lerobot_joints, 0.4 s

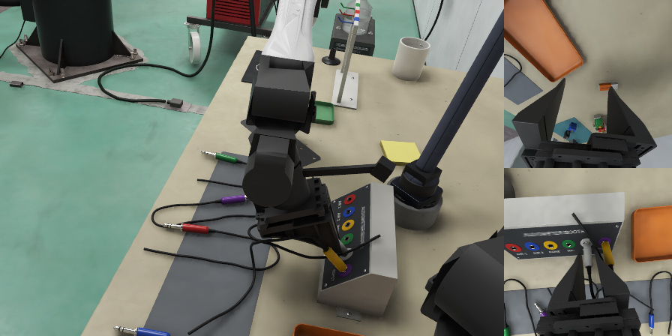R joints 45 17 102 56 67 86, 237 28 78, -22 33 -92, 66 75 11, 23. L joints 1 24 73 82 91 0, 398 297 129, 1 1 -100, 1 100 1, 75. Camera 671 328 582, -52 -60 -61, -80 60 9
{"right_j1.pos": 45.0, "right_j2.pos": 17.3, "right_j3.pos": 101.6, "right_j4.pos": 56.2, "right_j5.pos": 67.0, "right_j6.pos": 86.1, "right_grip.pos": 30, "left_j1.pos": 0.8, "left_j2.pos": 24.4, "left_j3.pos": 72.8, "left_j4.pos": 82.2, "left_j5.pos": 90.8, "left_j6.pos": 0.4, "left_grip.pos": 100}

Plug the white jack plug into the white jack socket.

{"right_j1.pos": 45.1, "right_j2.pos": 16.4, "right_j3.pos": 101.1, "right_j4.pos": 57.2, "right_j5.pos": 67.1, "right_j6.pos": 86.3, "right_grip.pos": 30, "left_j1.pos": 0.8, "left_j2.pos": 24.4, "left_j3.pos": 72.8, "left_j4.pos": 82.2, "left_j5.pos": 90.8, "left_j6.pos": 0.4, "left_grip.pos": 100}
